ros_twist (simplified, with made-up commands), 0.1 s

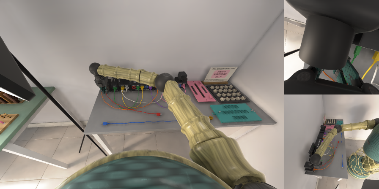R 781 288 62, 11 -1 -99, -1 -100 1, 19. Base. Camera 130 -4 645, 71 -3 -71, -5 -100 0

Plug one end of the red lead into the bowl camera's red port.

twist: {linear: {x: 0.022, y: 0.000, z: -0.003}, angular: {x: 0.00, y: 0.00, z: 0.00}}
gripper: {position: 0.000}
cmd_vel: {linear: {x: 0.000, y: 0.000}, angular: {z: 0.00}}
